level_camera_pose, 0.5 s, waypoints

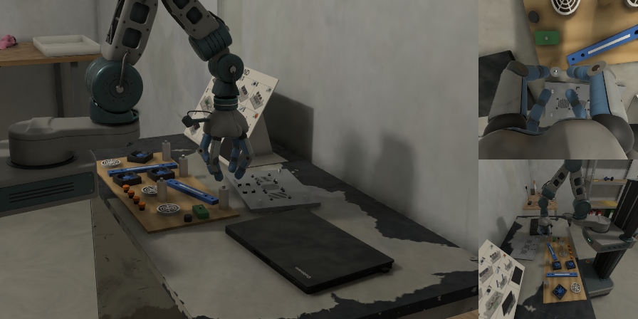R -30 533 1508, 0 100 -1, 44 1 90, 50, tips 0 -35 157, 34 0 157, 0 35 158, -35 0 158. Base. Camera 641, 0 32 95, 100 -1 0
R493633627500600499544501590050t500500500i500500500m500500500r500500500 B500500500

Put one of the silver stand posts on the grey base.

R491648625500600501543500590050m500500499r500500499
